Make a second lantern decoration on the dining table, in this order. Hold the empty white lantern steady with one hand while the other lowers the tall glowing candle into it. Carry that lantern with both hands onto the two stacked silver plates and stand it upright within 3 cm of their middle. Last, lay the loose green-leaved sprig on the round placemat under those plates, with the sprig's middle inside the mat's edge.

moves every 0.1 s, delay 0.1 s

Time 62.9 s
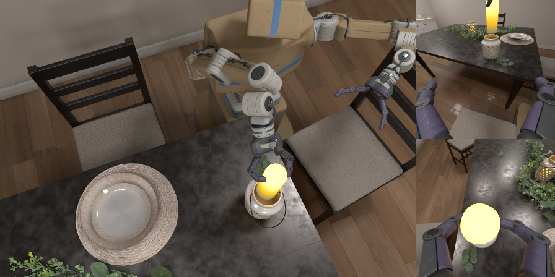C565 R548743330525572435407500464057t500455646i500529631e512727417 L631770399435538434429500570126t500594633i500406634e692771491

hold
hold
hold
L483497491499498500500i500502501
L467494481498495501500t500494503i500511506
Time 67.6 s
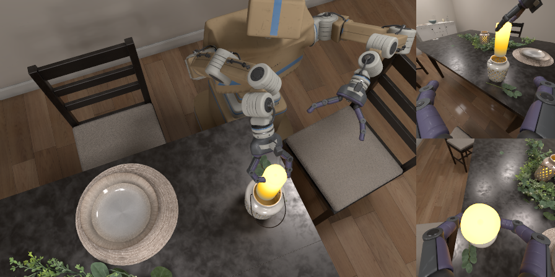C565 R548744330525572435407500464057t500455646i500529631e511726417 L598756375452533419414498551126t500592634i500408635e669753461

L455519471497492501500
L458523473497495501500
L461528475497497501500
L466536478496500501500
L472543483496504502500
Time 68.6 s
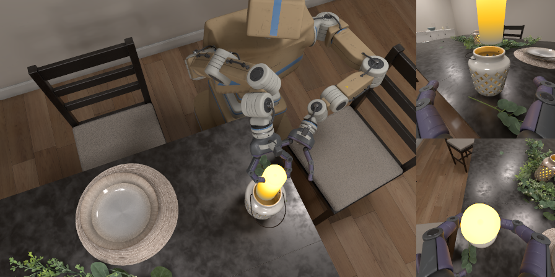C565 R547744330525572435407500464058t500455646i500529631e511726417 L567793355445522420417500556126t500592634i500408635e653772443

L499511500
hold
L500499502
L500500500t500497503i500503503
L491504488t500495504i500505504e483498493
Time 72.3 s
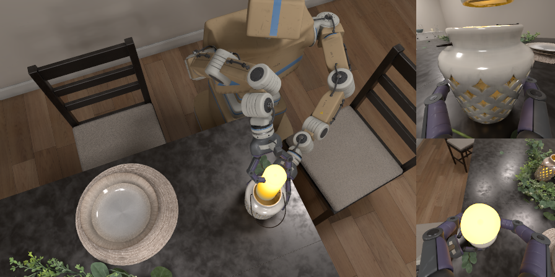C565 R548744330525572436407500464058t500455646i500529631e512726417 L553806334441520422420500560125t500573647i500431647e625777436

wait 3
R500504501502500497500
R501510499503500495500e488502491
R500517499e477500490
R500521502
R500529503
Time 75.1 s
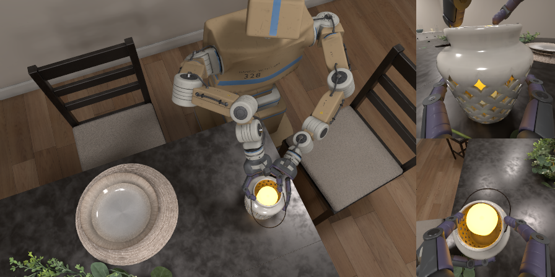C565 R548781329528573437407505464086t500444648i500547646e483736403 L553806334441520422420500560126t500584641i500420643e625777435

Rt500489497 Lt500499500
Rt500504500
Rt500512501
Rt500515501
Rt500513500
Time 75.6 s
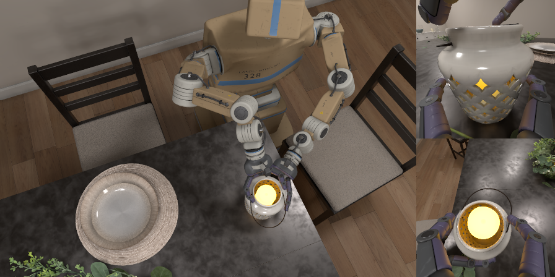C565 R548781329528573438407505464093t500439646i500548646e484736403 L553806334441520422420500560126t500583641i500418642e625777435

Rt500510500
hold
hold
hold
hold
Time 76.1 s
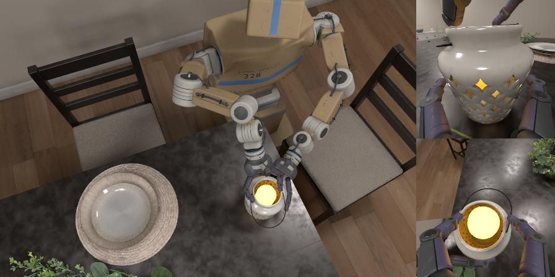C565 R548781329528573438407505464081t500450646i500548646e484736403 L553806334441520422420500560126t500583641i500418642e625777436

hold
Rt500501501
hold
hold
R501499501500500500500
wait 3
R499486505t500488500i500512500
R496473509t500473499i500524501
R493471509500501500500t500477500i500520501
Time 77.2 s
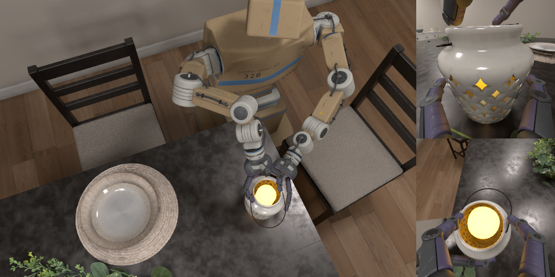C565 R547778330528573438407506464092t500445647i500554647e484734404 L553806334441520422420500560126t500583641i500418642e625777435

R490479506t500488499i500515499
R483488501499502499500t500495499
R475495498499504499500
R464500495498506498500t500499500
R456503492498507498500i500501500
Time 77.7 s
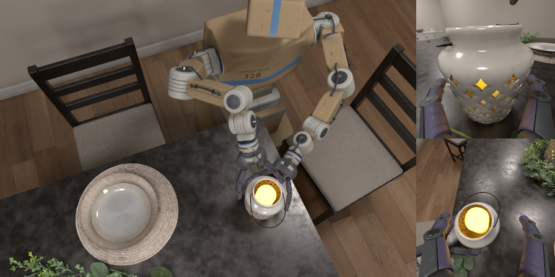C565 R538771330527572436405507468126t500424646i500573646e476733407 L553806334441520422420500560126t500583641i500418642e625777435

R450505491498507498500
R447506490498508498500e466512504
R446507490498508498500e468512506
R447507491498508498500
R447507491498509498500
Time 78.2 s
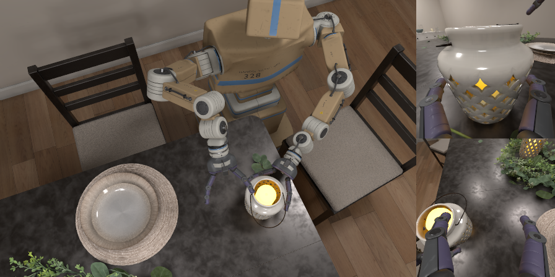C565 R512775325521569430402510480126t500425646i500574646e457739410 L553806334441520422420500560126t500583641i500418642e625777435

R446508492498509498500
R447509492498509499500e475522503
R447510493498509499500e477523503
R446511493499509499500
R446511494499508499500
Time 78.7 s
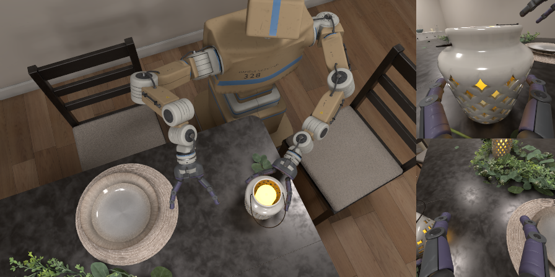C565 R483780320512566426401513496126t500425646i500574646e443750413 L553806334441520422420500560126t500583641i500418642e625777435

R446511494498509499500
R447511495498509499500
R447512495499509499500
R448512495499509499500
R448513495498509499500
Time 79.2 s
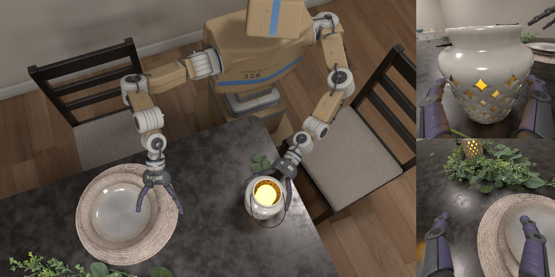C565 R455787316502564424402516510126t500425646i500574646e435760417 L553805334441520422420500560126t500583641i500418642e625777435

R448512495498509499500e492518503
R447512495498509499500e495515499
R447513495499509499500
R447513495499509499500
R448512495498509499500
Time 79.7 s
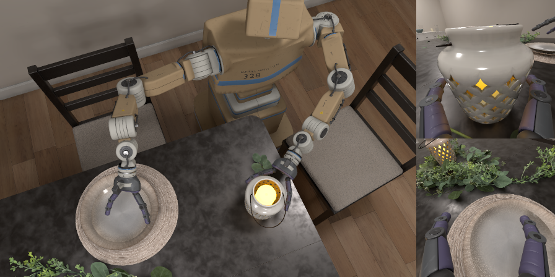C565 R426795312492563423405519525126t500425646i500574646e432767418 L553805334441520422420500560126t500583641i500418642e625777436

R448512495498509499500
R448513495498509499500
R455511496498508500500
R463510497499506500500
R474513498499504500500
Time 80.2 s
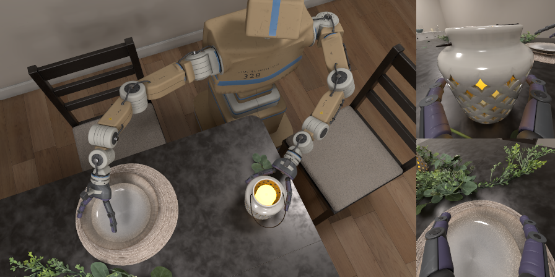C565 R400803309482562423410521538126t500425646i500574646e437767411 L553806334441520422420500560126t500583641i500418642e625777436

R485518499499503500500
R492524501
R497524501
R500515502
hold
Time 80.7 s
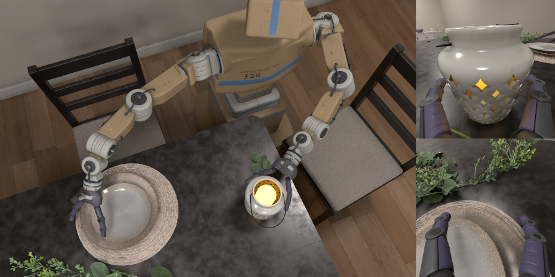C565 R393814308480562424411522541126t500425646i500574646e438772409 L553806334441520422420500560126t500583641i500418642e625777436

R502499503
hold
R504498503
R515498506
R526498508
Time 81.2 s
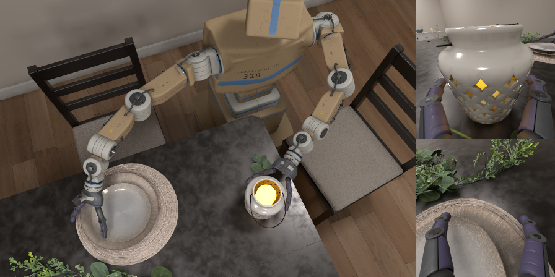C565 R395815308480561424411522541126t500425646i500574646e435773412 L553806334441520422420500560126t500583641i500418642e625777435

R532497510
R534498509
R535498508i500496502
R534498508i500494503
R530498507
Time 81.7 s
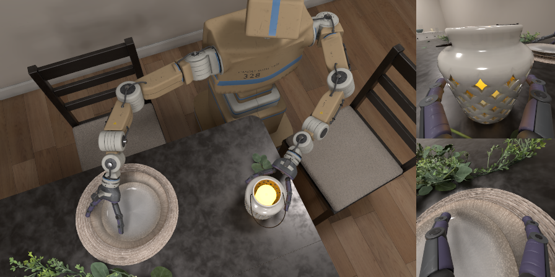C565 R411814312479561423411521541126t500425646i500579645e428777421 L553806334441520422420500560126t500583641i500418642e625778435

R524499506i500492503
R519498505i500492503
R514498504i500492503
R509495502i500493503
R505492501
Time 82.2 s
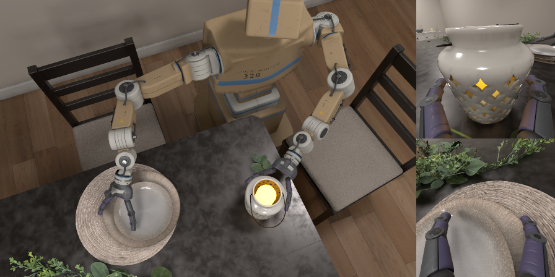C565 R419814314480561423411521541126t500425646i500575646e427777422 L553806334441520422420500560126t500583641i500418642e625777436

R501488501
R499484500i500494502
R496479500500500500500
R495477500i500502499e506488494
R496483501i500505498
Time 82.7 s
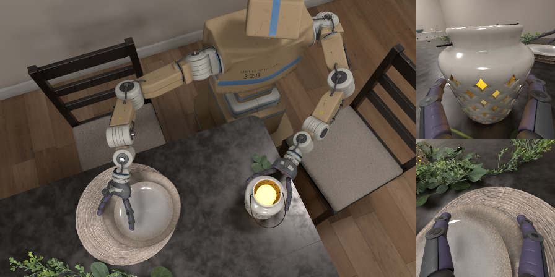C565 R417806314480561423411522540126t500426646i500569648e428774421 L553805334441520422420500560126t500583641i500418642e625777436

hold
hold
hold
R506497483500501505500
R510497466501502510500
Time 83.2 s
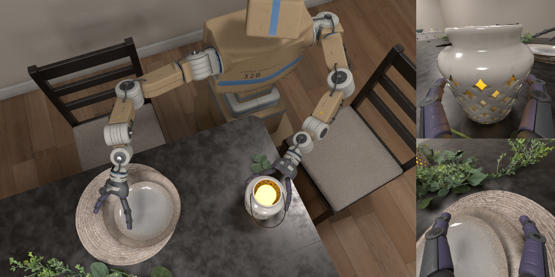C565 R417804311478561424411520541126t500425646i500574647e430772418 L553805335441520422420500560126t500583641i500418642e625777436

R513497458502502512500
R512498459502502512500
R510502469501502510500
R508508478500501508500
R504516488500501505500
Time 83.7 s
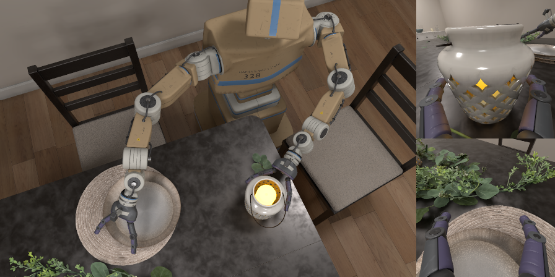C565 R422806293465558426410502544126t500425646i500574647e450767400 L553806334441520422420500560126t500583641i500418642e625777435

R503523494
R502527498
R501526501499500501500
R501516503
R501505503
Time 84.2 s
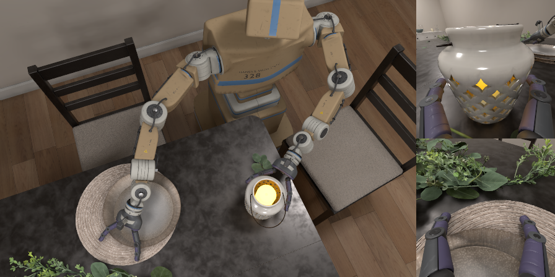C565 R422819290463557426410500544126t500425646i500574647e451773398 L553806334441520422420500560126t500583641i500418642e625777436

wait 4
R501497503
hold
R501497503
hold
hold
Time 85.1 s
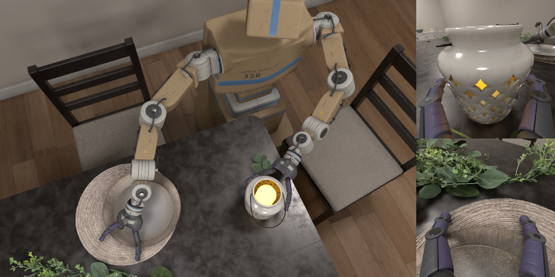C565 R422819290464557426410500544126t500425646i500574647e451773398 L553806334441520422420500560126t500583641i500418642e625777436

R511498515502499499500
R521498528503499499500
R525496533503498499500
R525499531504498498500
R521500525504499498500
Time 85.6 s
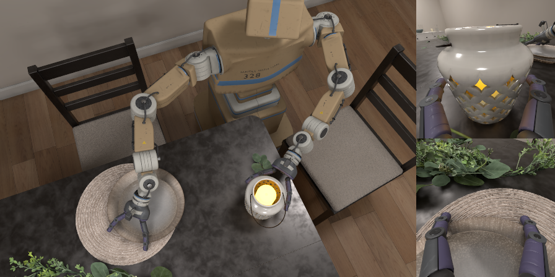C565 R431818301466560428409500542126t500426646i500575646e441771406 L553805334441520422420500560126t500583641i500418642e625777436

R517500519503499499500
R513500514502499499500
R510499512502500499500t500500499
R509499512502500499500
R511499512502499499500i500498501e501495499
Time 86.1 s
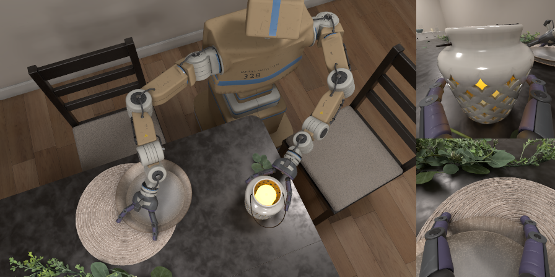C565 R437818308468564429409500541126t500426646i500575646e439771409 L553806334441520422420500560126t500583641i500418642e625777435

R513499514502499499500
R516499517503499499500t500499500
R515499517
R513499514502500499500
R511499512502500499500i500498501
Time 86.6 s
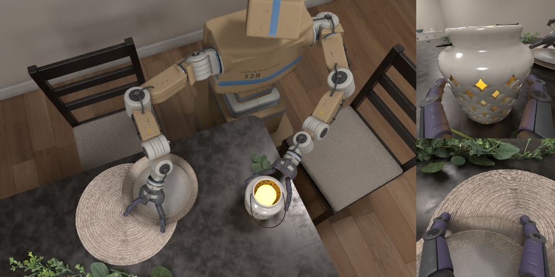C565 R443818314471566431408500539126t500425646i500575646e437769410 L553805334441520422420500560126t500583641i500418642e625777435

R510499511502500499500
R511499512502500499500
R513498514502500499500i500497501
R517498518503499499500
R520498521503499498500
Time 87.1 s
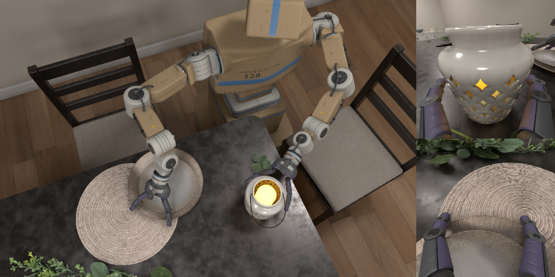C565 R449818320473569433407500537126t500425646i500574647e437769411 L553806334441520422420500560126t500583641i500418642e625777435

R519498521503499498500
R517498518503499499500t500501501
R513498514503500499500e505492497
R510497510502500499500e505489498
R506493505
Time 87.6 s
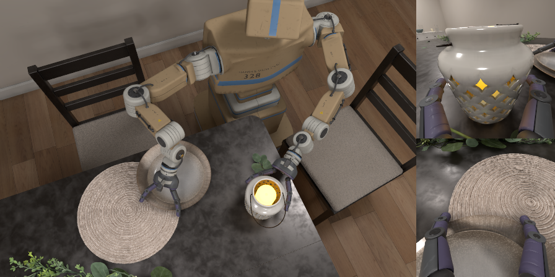C565 R456817328475572435406500535126t500425646i500574646e438766411 L553805334441520422420500560126t500583641i500418642e625777436

R503490502
R500484499e505490498
R499478497i500499500e507486498
R499470496i500501500e508485498
R498466495i500502499e510481499
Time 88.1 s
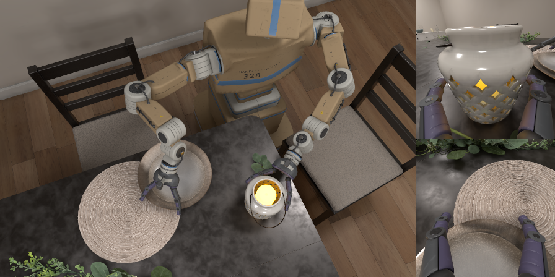C565 R457809327476573436406500535126t500426647i500572647e440760411 L553806334441520422420500560126t500583641i500418642e625778436

R499475496
R500489499
R500498501
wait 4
R500498500
Rt500500499
